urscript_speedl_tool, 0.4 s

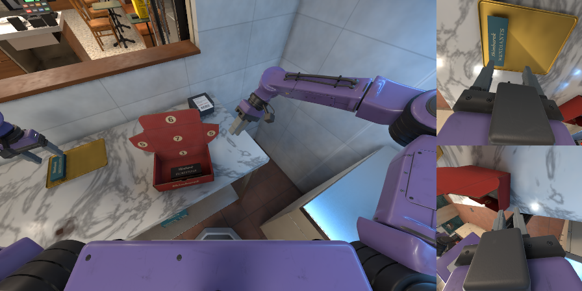R 65 438 375, -51 82 -26, 73 57 36, 21. L -684 506 299, 1 100 -1, 89 -1 45, 63. Base. Head 0 55. Camera 611, 0 82 57, 100 0 0

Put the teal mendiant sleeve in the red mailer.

speedl(in_tool([0.000, 0.000, 0.000, 0.00, 0.00, 0.00]), a=5) # right
rq_move(199) # right
speedl(in_tool([0.023, -0.054, 0.054, -0.01, 0.01, -0.01]), a=5) # left
rq_move(83) # left
set_base([0.000, 0.000, 0.000])
set_head([0.00, 0.00])
